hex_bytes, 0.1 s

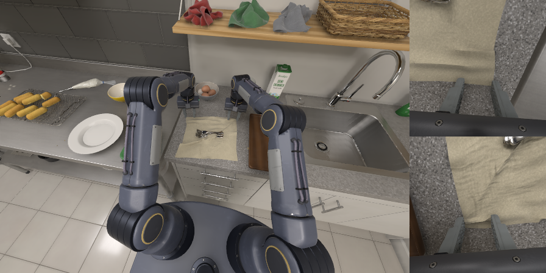R 159 614 578, 0 100 0, -98 0 18, 39. L -85 615 602, 0 100 0, -100 0 -2, 39. Base. Head 11 54. Camera 636, 0 81 59, 100 0 0

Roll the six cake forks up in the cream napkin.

7FE802823800800800AAC7FD80081F800800800A57800800800800800
